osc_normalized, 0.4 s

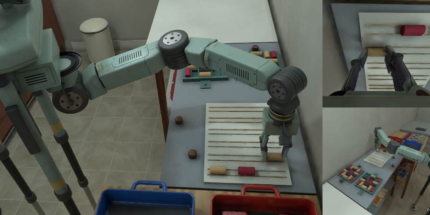R 764 -340 44, 0 1 -100, -93 36 0, 44. Base. Camera 372 -874 795, 12 74 -66, 96 -25 -11

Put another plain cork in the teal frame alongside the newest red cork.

[-0.030, 0.193, 0.260, -0.007, 0.003, 0.271, 0.34, 0.000, 0.000, 0.000]
